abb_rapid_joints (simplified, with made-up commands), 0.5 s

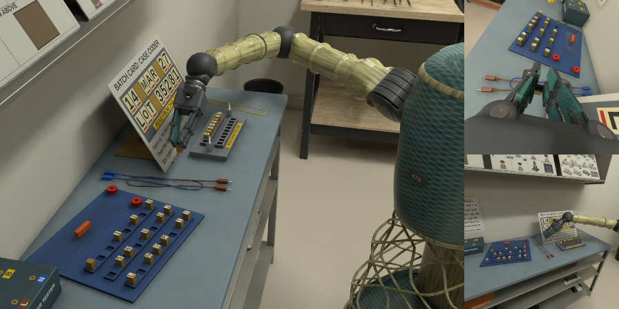R joints 144 91 45 118 107 46 -18, 679 -435 126, 61 52 -60, 65 -76 0, 15. Torso joints 451. Base. Camera 1295 830 939, -45 -72 -52, -85 53 1
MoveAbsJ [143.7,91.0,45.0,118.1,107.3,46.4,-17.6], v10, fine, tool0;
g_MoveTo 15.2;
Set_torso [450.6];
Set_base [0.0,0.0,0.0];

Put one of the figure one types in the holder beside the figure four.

MoveAbsJ [146.4,108.3,53.6,120.9,108.7,65.6,-26.4], v300, fine, tool0;
g_MoveTo 8.5;
Set_base [0.0,0.2,0.0];
